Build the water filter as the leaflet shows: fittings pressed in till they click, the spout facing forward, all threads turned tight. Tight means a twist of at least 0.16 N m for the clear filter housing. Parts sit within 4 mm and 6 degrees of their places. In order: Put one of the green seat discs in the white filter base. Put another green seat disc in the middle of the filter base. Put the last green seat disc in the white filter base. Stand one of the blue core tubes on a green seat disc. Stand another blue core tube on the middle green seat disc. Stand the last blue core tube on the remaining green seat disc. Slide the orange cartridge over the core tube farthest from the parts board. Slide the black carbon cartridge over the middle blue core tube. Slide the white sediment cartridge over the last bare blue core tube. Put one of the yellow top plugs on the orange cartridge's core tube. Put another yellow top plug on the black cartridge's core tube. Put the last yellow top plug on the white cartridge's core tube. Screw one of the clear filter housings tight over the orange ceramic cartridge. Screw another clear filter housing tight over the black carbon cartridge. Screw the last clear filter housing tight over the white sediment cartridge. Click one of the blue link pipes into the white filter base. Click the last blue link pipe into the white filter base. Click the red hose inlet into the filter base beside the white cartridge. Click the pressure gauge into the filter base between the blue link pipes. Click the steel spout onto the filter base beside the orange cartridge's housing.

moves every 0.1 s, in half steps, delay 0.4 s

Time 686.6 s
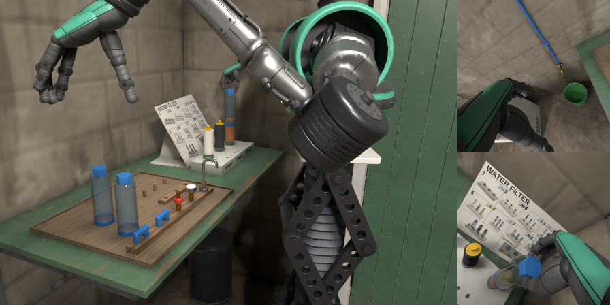C518 R501555687499600500403499523032t514522624i523569626m506569625r490543556l478542551e558529610 L450519388501600500600499492096t515512623i521394624m504394625r487393622l472396602e535523363

R500538500
R500524500
R500512500
hold
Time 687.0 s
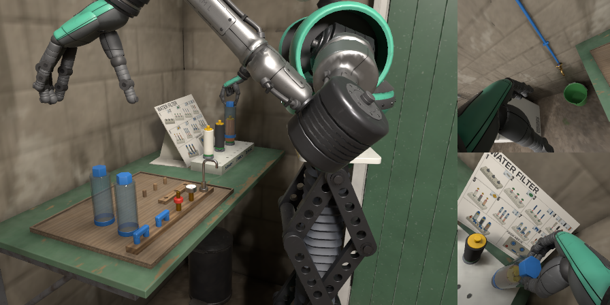C518 R501569687499600500403499523032t514522624i523569626m506569625r490543556l478542551e558534608 L450519388501600500600499492096t515512623i521394624m504394625r487393622l472396602e535523363

hold
hold
R501500503501540498500
R501500503501582498500
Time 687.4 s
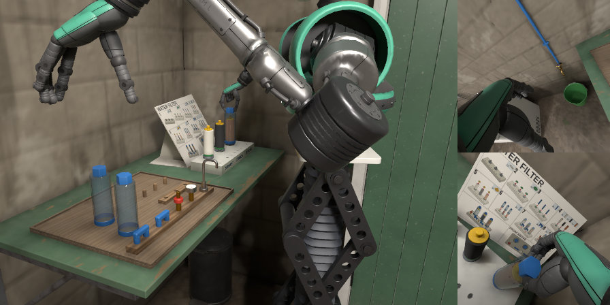C518 R501574687499600500403499523032t514522624i523568626m506569625r490543556l478542551e557534607 L450519388501600500600499492096t515512623i521394624m504394625r487393622l472396602e535523363

R503500502502602501500
R503500502502606501500
R503500499502608501500t503522495
R501500498500608500500
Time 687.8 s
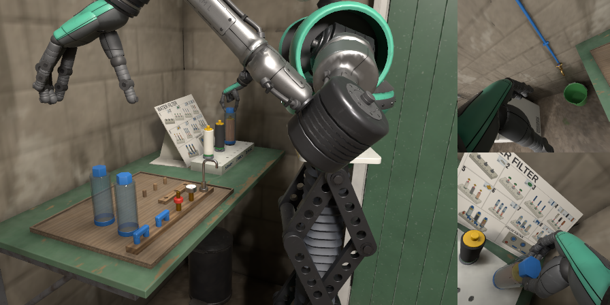C518 R501574687500600500413500548032t514522624i524568626m506569625r490543556l478542551e561541604 L450519388501600500600499492096t515512623i521394624m504394625r487393622l472396602e535523363

R501500498500608500500
R500500500501608498500
R498500499501606498500
R498500499501602498500t503517496i499491497m500492497
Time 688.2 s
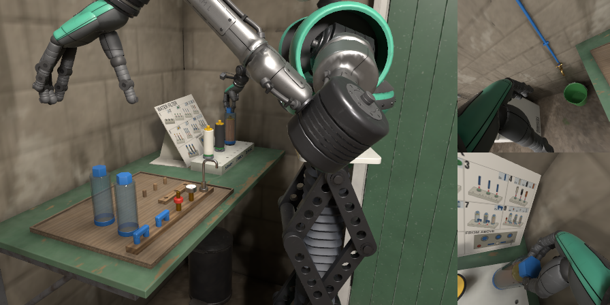C518 R501574687498600501471498596032t514522624i524568626m506569625r490543556l478542551e561549598 L450519388501600500600499492096t515512623i521394624m504394625r487393622l472396602e535523363

R498500499501568498500t501507499i500496499m500497499
R500500500498526499500t501499500i500501500m500501500
Rt501498500i500501500
R501500498498492499500t501498500i500502500m500501500
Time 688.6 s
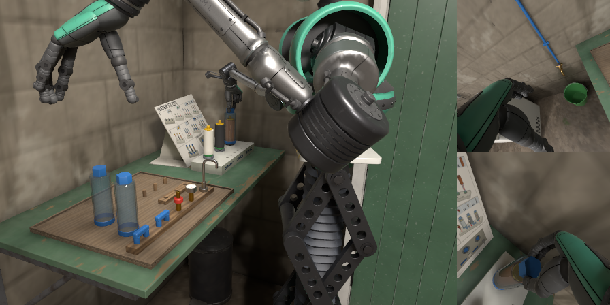C518 R502574688498600503545498589032t513522624i523568626m506569625r490543556l478542551e546545599 L450518388501600500600499492096t515512623i521394624m504394625r487393622l472396602e535523363

R501502498500458500500t501498500i500502500m500502500
R502502501500418500500t501496500i500506500m500505500r500499501l500500501
R504500500500394500500t501496500i500508500m500506500r500498503
R504498500500388500500t501504500i500497500m500497500r500497510l501498508
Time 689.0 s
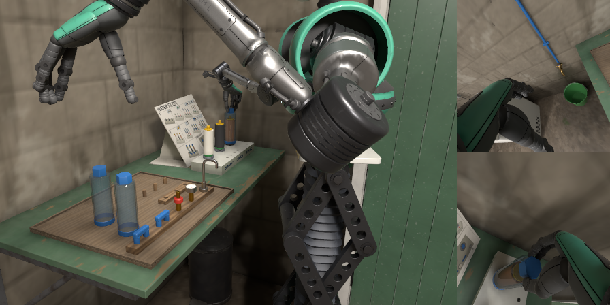C518 R502574688499600503554499584036t513520624i524571626m506572626r490543556l478542551e543543599 L450519388501600500600499492096t515512623i521394624m504394625r487393622l472396602e535523363

R503498499499386502500t501506500
R500498500499392502500i500494500l501498506
R497498501501428503500t500505500i500493500m500497500
R497498501501468503500t500499500i500498499m500499499
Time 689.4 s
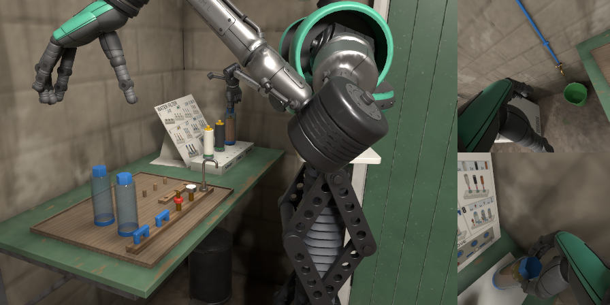C518 R502574687499600502488498599044t514517624i524577626m506576626r490541560l478541553e558550598 L450519388501600500600499492096t515512623i521394624m504394625r487393622l472396602e535523363

Rt500508498i499494498m500496498r500500499
R499500497500504500500t501517496i499492498m500492497r500500497l500500498
R501500498500542500500t502523494i499489498m500490497l501500497
R501500498500584500500r500500497
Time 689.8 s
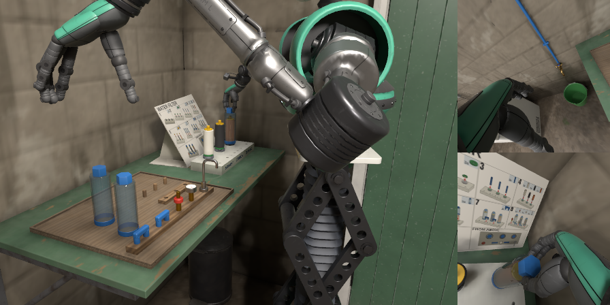C518 R501574687498600502440498580034t515521625i524570626m506571626r490540566l479539559e564548599 L450518388501600500600499492096t515512623i521394624m504394625r487393622l472396602e535523363

R498500499500608500500i498488497m500489497r500500497l501501497
R497500498500616500500
R496500500500616500500r500500497l500500498
R496500500501610498500t504517496i499491498m500491498l500500498
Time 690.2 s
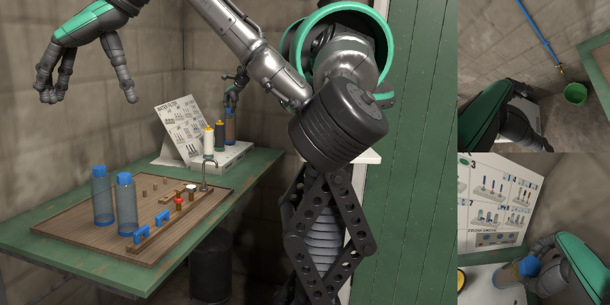C518 R502574687498600502464498593032t514523624i524570626m506570625r490540563l479539557e562550598 L450518388501600500600499492096t515512623i521394624m504394625r487393622l472396602e535523363

R497498501501572498500t502507499i500497499m500497499r500501500l501500500
Rt501500500i500501500m500501500r500500502l500500501
Rt501499500i500502500r500500502
R500500500498496499500t502498500i500502500m500501500l500500501
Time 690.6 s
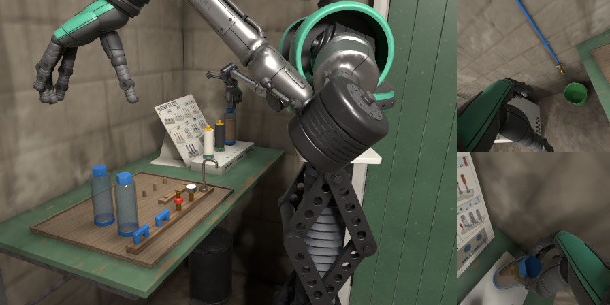C518 R502575687498600503543499590031t512523624i524569625m506570625r490540560l479539554e546546599 L450518388501600500600499492096t515512623i521394624m504394625r487393622l472396602e535523363

R502500501498460499500t502498500i500502500m500502500e541518501
R502502501500418500500t501495500i500506500m500505500
R504500500500394500500t501496500r500500502l500500502
R504498500500388500500t501503501i500496500m500497500r500500505l500499504
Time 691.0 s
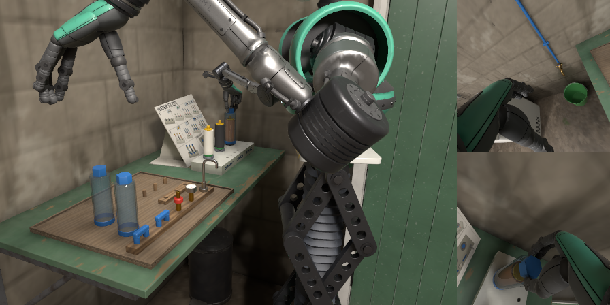C518 R502575687498600503554498584036t512521624i524571626m506572626r490540561l479539555e543544599 L450519388501600500600499492096t515512623i521394624m504394625r487393622l472396602e535523363

R503496499499388502500t501506501i500494500
R500498500499394502500t501506500m500494500
R499498502501428503500t501507500i500494500
Rt501505499i500496499m500498499
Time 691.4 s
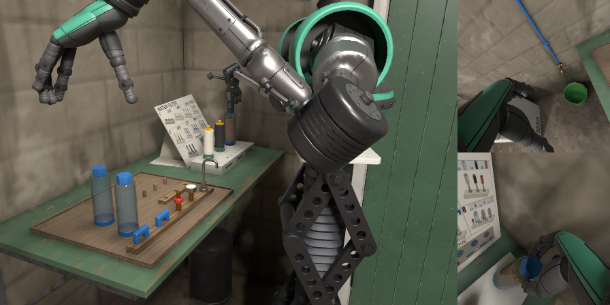C518 R501575687499600502489498599043t514518624i524576626m506576626r490540564l479539557e558550598 L450519388501600500600499492096t515512623i521394624m504394625r487393622l472396602e535523363

R500498500502494501500t500513497i499493498m500495498r500500498l500501499
R501498498500504500500t501522494i498490497m500491497r500500497l501500497
R501500498500540500500t501524493i498489497m500490497
R498500499500582500500i499488497r500500497l501501497
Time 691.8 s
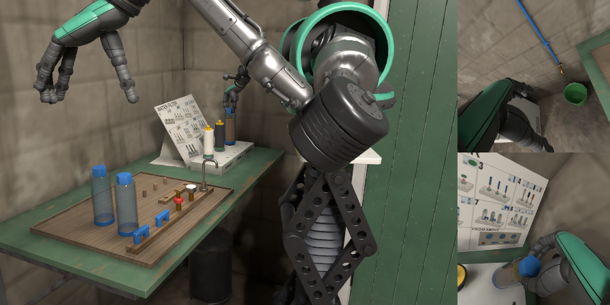C518 R501574687498600501441498581034t515522625i524570626m506571626r490540566l479539559e564548600 L450518388501600500600499492096t515512623i521394624m504394625r487393622l472396602e535523363

R498500499500608500500m500489497r500500497l501500497
R497500501500614500500t503522494
R497500501500614500500t504522494i498488497r500500497l500500498
R496498500501608498500t504518495i498491498m499491497
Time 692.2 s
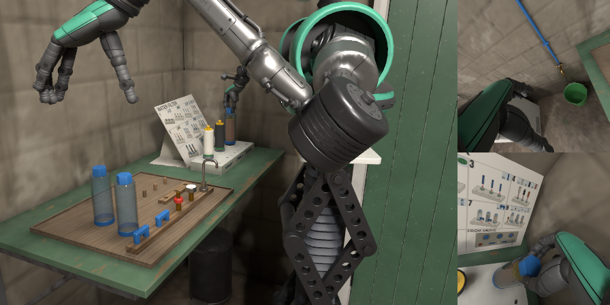C518 R501574687498600502465498594031t514524624i524570625m506571625r490540563l479539556e562550598 L450519388501600500600499492096t515512623i521394624m504394625r487393622l472396602e535523363

R497498501501572498500t502507499i499497499m500497499r500501500
R499498502t501500500i500501500m500501500r500500502l500500501
Rt501499500i501501500
R502498501500494500500t501499500i501502500m500502500
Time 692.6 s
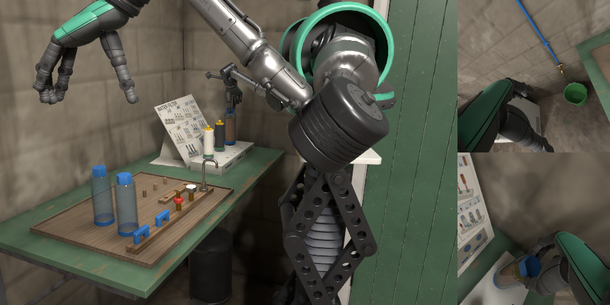C518 R502575687498600503544499590031t512524624i524569625m506571625r491540560l479539554e547546599 L450519388501600500600499492096t515512623i521394624m504394625r487393622l472396602e535523363

R502500501498458499500t501498500i500503500m500502500e544516500
R502502501498418499500t501495500i500505500m500505500l501500501
R503500502500394500500t502494500i499505500r500500502l500500502
R504500500500388500500t502504500i499497500m500497500r499500505l500500505
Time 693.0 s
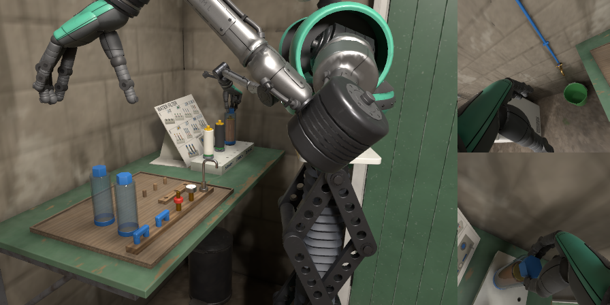C518 R502575687498600503554498584036t512522624i525571625m506573626r491540562l479539555e543544599 L450519388501600500600499492096t515512623i521394624m504394625r487393622l472396602e535523363

R504498500500388500500t502507500m500494500
R501498498499394502500t501506500
R500496500501428503500t501499500i500495500m500494500
Rt500503499i500498499m500498499
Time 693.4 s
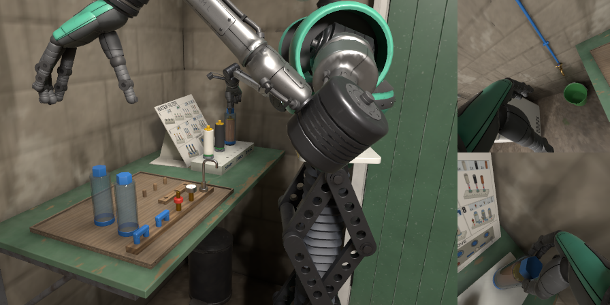C518 R501575687499600502489498599044t514518625i524576625m506577626r491540564l479539557e559549598 L450519388501600500600499492096t515512623i521394624m504394625r487393622l472396602e535523363

Rt500512498i499494499m500495498r500501498l500500498
R499500497499504502500t501521495i499492498m500493497r500500497
R499500497500540500500t501523494i499490498m500491497l501500497
R498500499500582500500t502523494i499489498m500490497r500500497
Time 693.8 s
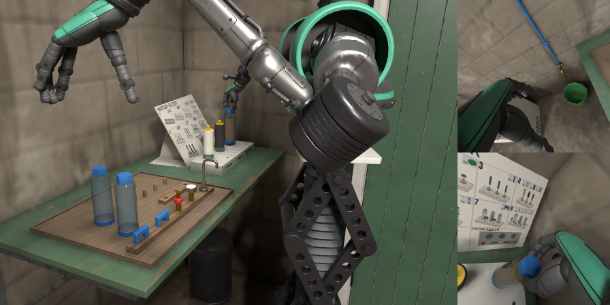C518 R501574687499600502441498581035t515521625i524571626m506571626r490540567l479539560e564548600 L450518388501600500600499492096t515512623i521394624m504394625r487393622l472396602e535523363

R497500501500606500500r500500497l501501498
R497500501500614500500t504521494m499489496r500500497l500500498
R496500500501616498500r500500497l500500498
R496500500501610498500
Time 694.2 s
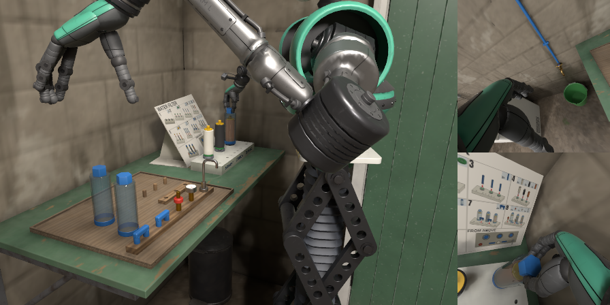C518 R502575687498600501466498594031t513524624i524570625m506571625r490540563l479539557e562549598 L450518388501600500600499492096t515512623i521394624m504394625r487393622l472396602e535523363

R497498501501574498500t505522494i499490497r500501497l500501498
hold
hold
Rt507522494r500501498l500501498
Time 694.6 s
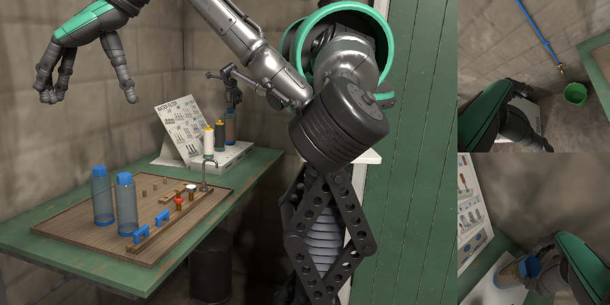C518 R502575687498600502544499590031t512524624i524570626m506571625r490540560l479540554e547545599 L450519388501600500600499492096t515512623i521394624m504394625r487393622l472396602e535523363

R500500500
hold
Rr500501499
hold
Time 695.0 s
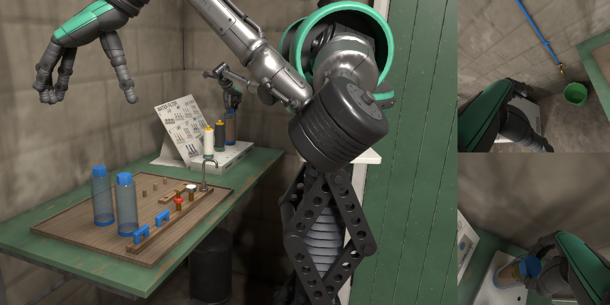C518 R502575687498600503556499583031t513524624i524570625m505571625r490541558l478541553e543543599 L450519388501600500600499492096t515512623i521394624m504394625r487393622l472396602e535523363

Rt505520495m500491497
Rt502509498i499495499m500496499
R496500502500496500500t500499500i500501500m500501500r500499500
hold
R496500502500496500500t500499500i500502500m500502500
R499500502500468500500t501498500i500502500m500502500
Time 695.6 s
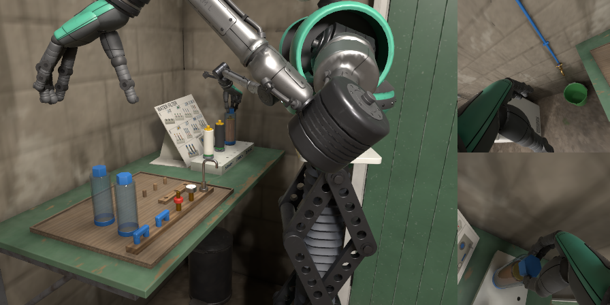C518 R503575687499600503556499583032t514524624i524570625m506571625r490542556l478541551e543543599 L450518388501600500600499492096t515512623i521394624m504394625r487393622l472396602e535523363

R502500501500426500500t501496500i500504500m500503500
R504500500500398500500t501494500i500505500m500505500r500498502l500500503
R504498500500390500500t501502500i500499500m501499500r500499510l501498508
R503498499499388502500t501506500i500495500m501495500
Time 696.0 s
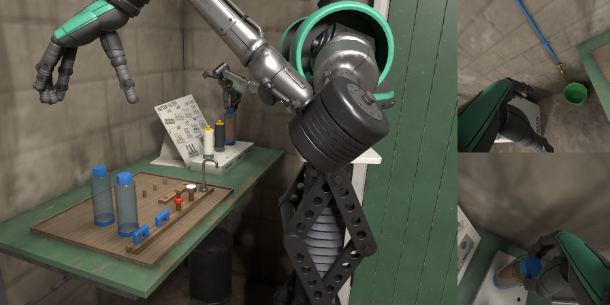C518 R502575687498600503547498588037t513522624i524573625m505574625r490541556l478541551e545545599 L450519388501600500600499492096t515512623i521394624m504394625r487393622l472396602e535523363

R501498498499390502500t501506500i500495500m501495500
R500498500502420501500t500505500i500495500m500495500
R499498502502462501500t500501500i500499500m500498500
Rt500509498i499495499m500496498r500500499l500500499
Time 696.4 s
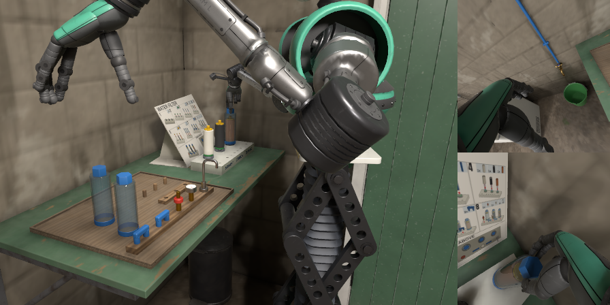C518 R501575686499600501473498596038t515521624i524574625m506574625r490540564l479540558e561550598 L450518388501600500600499492096t515512623i521394624m504394625r487393622l472396602e535523363

R500500500499502502500t501516496i499493498m500494497r500500497l500500497
R500500500499534502500m500494498
R500500500500576500500t501516496i500492498m500493498r500500497
R498500499500604500500r500500497l501501498
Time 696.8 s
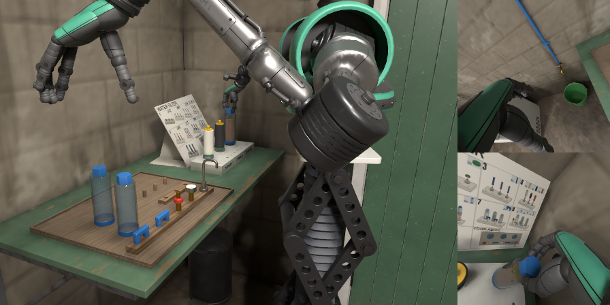C518 R501574687499600502440498580034t515522625i524571626m506571626r490540566l479539559e564548599 L450519388501600500600499492096t515512623i521394624m504394625r487393622l472396602e535523363

R497500501500612500500t501518496i499491499m499492498l501501498
R496500500501614498500t502520495i498490498m499490497r500500497l500501498
R496500500501612498500t503519495m499491497l500500498
R498498499501580498500t502509498i500496499m500496499r500500499l500500499
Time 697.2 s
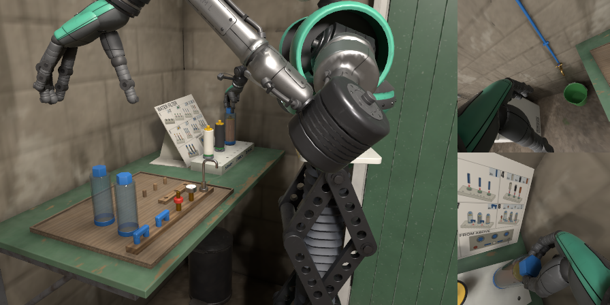C518 R501575686498600502481498598032t515524624i524571625m507571625r490540562l479540556e560550598 L450518388501600500600499492096t515512623i521394624m504394625r487393622l472396602e535523363

R500498500t501499500i501500500m501500500r500500502l500500501
Rt501498500i501501500m501501500r500500502
R502498501500498500500t501498500i500502500m500501500
R502500501500468500500t501498500i500503500m500502500
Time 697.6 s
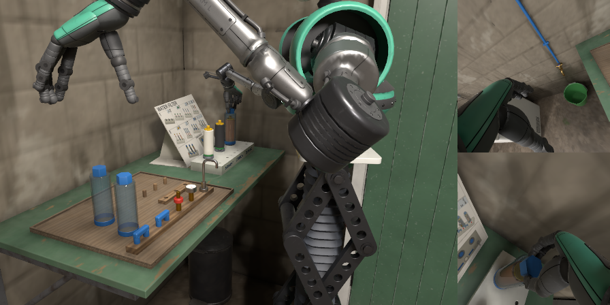C518 R502575687498600503552499585032t513524624i523571625m506572625r491540560l479540554e544544599 L450519388501600500600499492096t515512623i521394624m504394625r487393622l472396602e535523363

R502502501498426499500t501496500i500504500m500504500
R504502500498398499500t501495500m500504500r500500502l500499502e591532495
R504500500500390500500t501501500i500498500m499499500r499500505l500498505
R503498499499388502500t501505500i500495500m499495500
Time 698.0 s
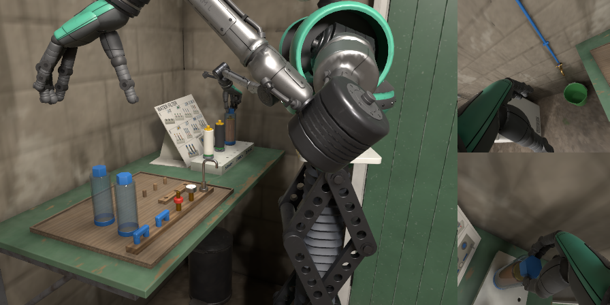C518 R502575687498600503547498588037t514521624i524573625m507573625r491540562l479541555e545545599 L450519388501600500600499492096t515512623i521394624m504394625r487393622l472396602e535523363

R501498498499388502500i500495500
R500496500501420503500t500504500i500494500m500495500
R497498501501464503500t500504500i500499500m501500500
R498500499t500505499i499496499m500498499r500501499l501500499
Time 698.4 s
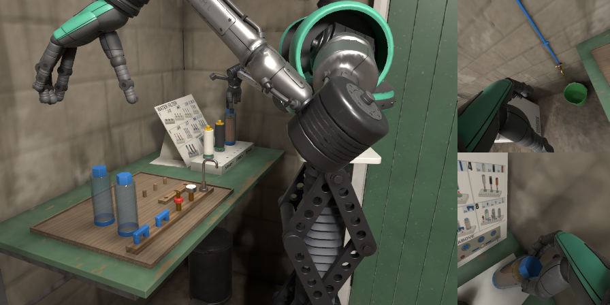C518 R501575687499600501473499596039t515520624i524573625m506574625r490540566l478539559e561549598 L450518388501600500600499492096t515512623i521394624m504394625r487393622l472396602e535523363

Rt501514497i499493498m500494498r500500497l501501498
R501500498500532500500t502522494i498489497m499490497l501500497
R500500500500576500500r500500497l501500497
R498500499500604500500t503521495i499488498m500490497r500500497l501500497
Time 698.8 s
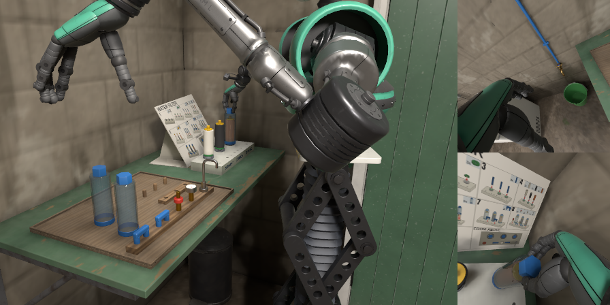C518 R501575687499600501441498581035t515522625i524571626m506572625r490540566l479539560e564548600 L450519388501600500600499492096t515512623i521394624m504394625r487393622l472396602e535523363

R497500501500612500500r500500497
R497500501501614498500r500500497l500500498
R496500500501612498500t503519495i499490497m499491497l500500498
R498498499501580498500t502509498i499496499m499496499r500500499l500500499
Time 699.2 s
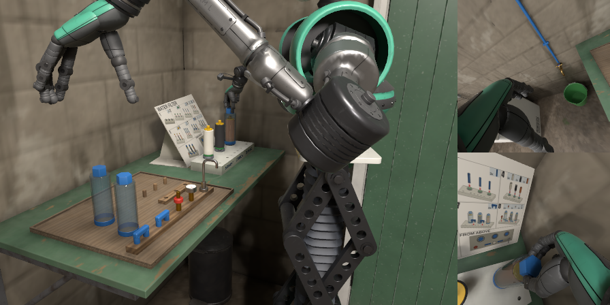C518 R501575686498600501481498598032t514524624i523571625m506571625r490540563l479539556e560550598 L450518388501600500600499492096t515512623i521394624m504394625r487393622l472396602e535523363

Rt501500500i500501500m499500500r500500502l500500501
R500498500t501499500i500501500m500501500r500500502
R500500500500498500500t501498500i500502500m501501500
R502500501500468500500t501498500i500502500m501502500
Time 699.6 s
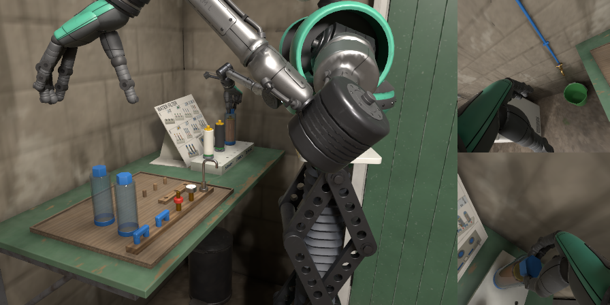C518 R502575687498600503552499585032t513524624i524571626m506571625r490540560l479539554e544544599 L450519388501600500600499492096t515512623i521394624m504394625r487393622l472396602e535523363

R502502501500426500500t501496500i500504500m500503500
R503500502500398500500t501495500i500505500m500505500r500500502l501500502
R504498500500390500500t501501500i499497500m500499500r500501504l500500504
R504498500500388500500t501506500i499494500m500495500
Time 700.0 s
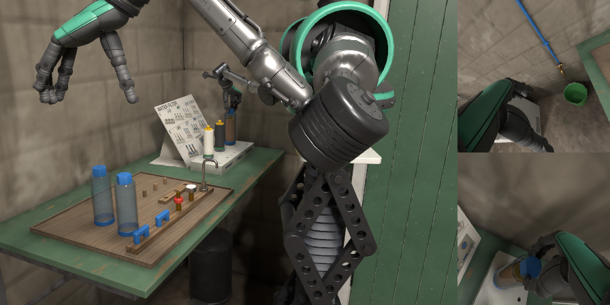C518 R502575687498600503547498588037t514521624i524573626m507573625r490539562l479539555e545545599 L450519388501600500600499492096t515512623i521394624m504394625r487393622l472396602e535523363

R503500499499390502500t500506500m500495500
R500498500501420503500t500505500i500494500m500495500r500500501
R497498501501462503500t500501500i500497500m500499500
R498498499t500509498i500493498m500495498r500500499l501500499
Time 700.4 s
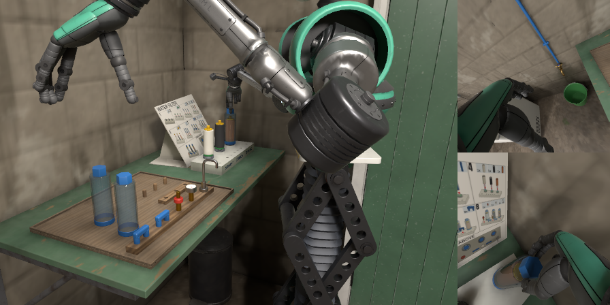C518 R501575687499600502473498596038t515520624i524573626m507574625r490540565l478539559e561550598 L450518388501600500600499492096t515512623i521394624m504394625r487393622l472396602e535523363

Rt501518495i499490497m499493497r500500497l501500497
R501500498500532500500t502522494i499489497m499491497
R500500500500576500500r500500497
R498498499500606500500t503521495i499488497m500490497r500500497l501500498e464504495
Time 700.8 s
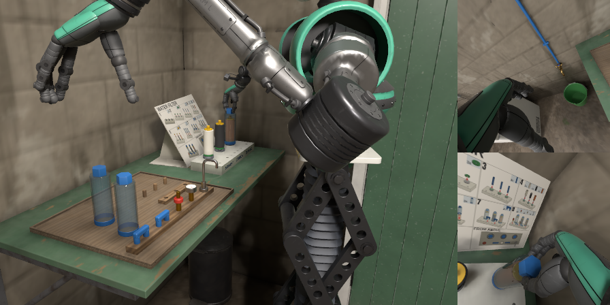C518 R501575687498600502440498580034t515522625i524570626m507571625r490540566l478539559e564548599 L450518388501600500600499492096t515512623i521394624m504394625r487393622l472396602e535523363

R497498498500614500500l501501498
R496500500501614498500r500500497l500501498
R496498500501612498500t503519495i498489497m500491497l500500498
R498498499501580498500t502509498i499495499m500496499r500500499l500499500
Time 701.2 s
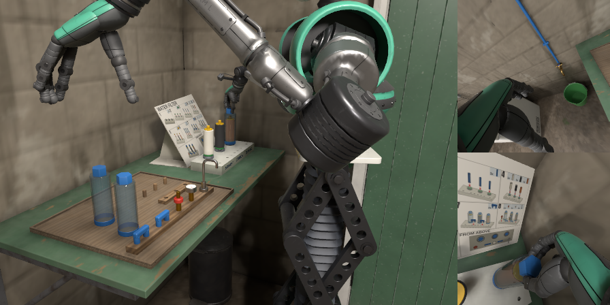C518 R501575687498600502481498598032t514524624i524570626m506571625r490540562l479539556e561550598 L450518388501600500600499492096t515512623i521394624m504394625r487393622l472396602e535523363

Rt501500500i500501500m499500500r500500501
R500498500t501499500m500501500l500500502
R500498500500498500500t501498500i500502500m500501500
R502500501500468500500t501498500i500502500m500502500r500500501
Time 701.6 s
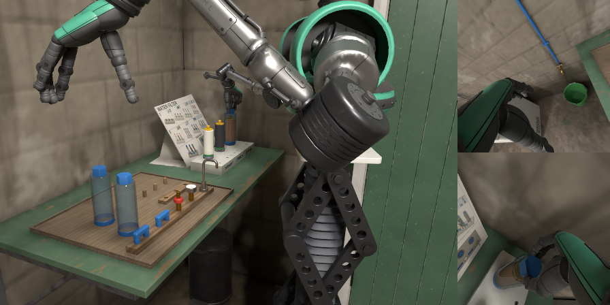C518 R502575687498600503552498585032t513523624i524570625m507571625r490540559l479540554e545544599 L450519388501600500600499492096t515512623i521394624m504394625r487393622l472396602e535523363

R502500501500426500500t501496500i500504500m500503500l501500500
R503500502498398499500t501495500i500505500m500505500r500500502l500500502
R504498500500390500500t501501500i500498500m500499500r500500505l500499504
R503498499499388502500t501506500i500494500m500495500
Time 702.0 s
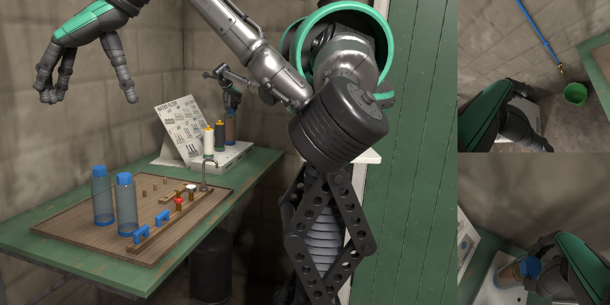C518 R502575687498600503547498588037t513521624i524573626m506573625r490540561l479540555e546544599 L450519388501600500600499492096t515512623i521394624m504394625r487393622l472396602e535523363

R501498498499390502500t501506500i500494500m500495500
R499496502501420503500t501504500i500494500m500495500
R499498502501462503500t500501500i499497499m500499499
Rt500510498i499493498m500495498r500501498l500501499
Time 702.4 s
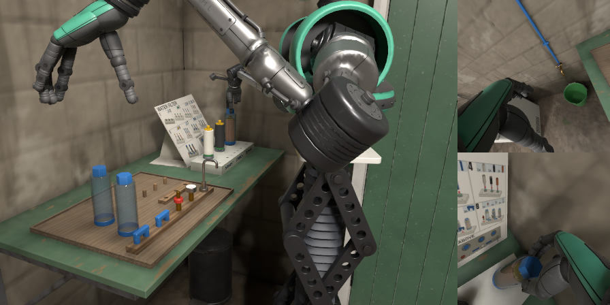C518 R501575686499600501473498596038t514520624i524573626m506574625r491540565l479539559e561549598 L450519388501600500600499492096t515512623i521394624m504394625r487393622l472396602e535523363

Rt500519495i499491497m500493497r500500497l501500497
Rt501522494i499489497m500492497l501501497
Rt501522494m500491497r500500497
Rr500500497l501501497
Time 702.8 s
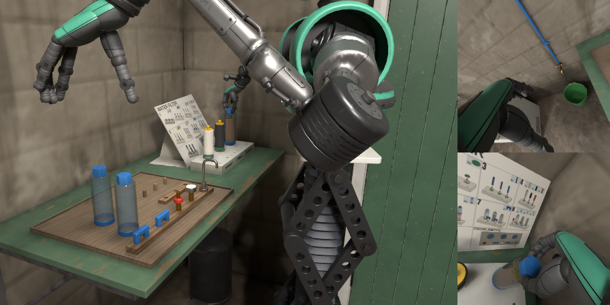C518 R501575687498600501440498580034t515521624i524570625m506571625r490540566l478539559e565547600 L450519388501600500600499492096t515512623i521394624m504394625r487393622l472396602e535523363

R501498498m499491498
Rr499500497l500500498
Ri499488498r499500497l500500498
hold
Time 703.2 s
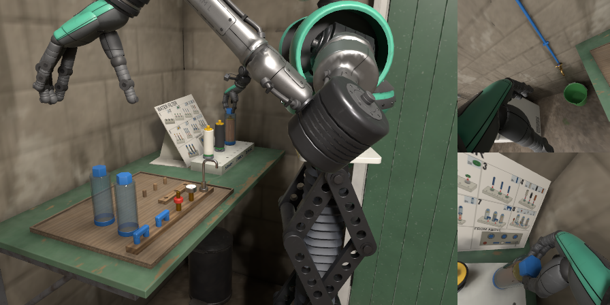C518 R501575687498600501441498580032t515523624i524570625m507571624r491540562l479540556e565548600 L450519388501600500600499492096t515512623i521394624m504394625r487393622l472396602e535523363

Ri499488497r500501498l500501498
R501500498500514500500
R501500498500554500500
R499500497498592499500m500491497r500501499l500501499
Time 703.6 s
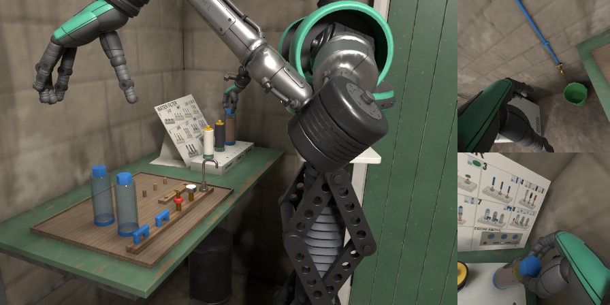C518 R501575686498600501441498580032t515523624i524570626m506571625r490540559l479540553e565548599 L450519388501600500600499492096t515512623i521394624m504394625r487393622l472396602e535523363

R498500499500610500500e453498500
R498500499501614498500
R498500499501614498500t504520495r500501499
R498498499501600498500t503513497i499493498m500494498
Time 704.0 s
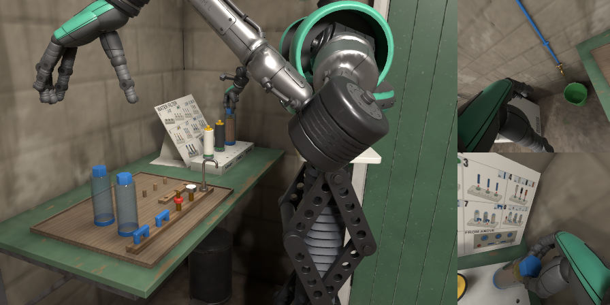C518 R501575686498600501471498596032t513524624i525570625m506571625r490541557l479541552e562549598 L450518388501600500600499492096t515512623i521394624m504394625r487393622l472396602e535523363

R498498499499558497500t501503500i500498500m500498500
R500498500498518499500t500499500i500501500m500501500r500499501
Rt500498500i500501500m500501500
R503500499500484500500t500498500i500502500m500502500
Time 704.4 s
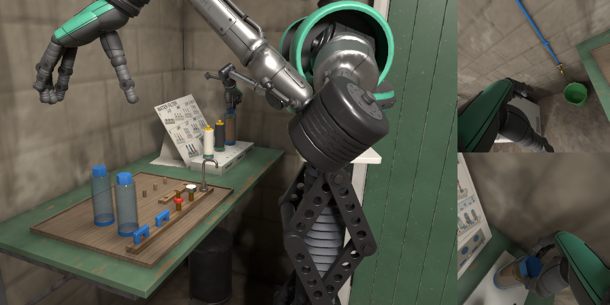C518 R502575687498600503548498588032t513524624i525569625m506571625r490542556l478542551e547545599 L450519388501600500600499492096t515512623i521394624m504394625r487393622l472396602e535523363

R502500501500444500500t501498500i500502500m500502500
R502502501500406500500t501495500i500506500m500505500r500500502l500499501
R504500500500388500500t502496500i499505500m500503500r500499504l501497503
R504498500500386500500t502505500i499494500m500495500r500499509l501498508
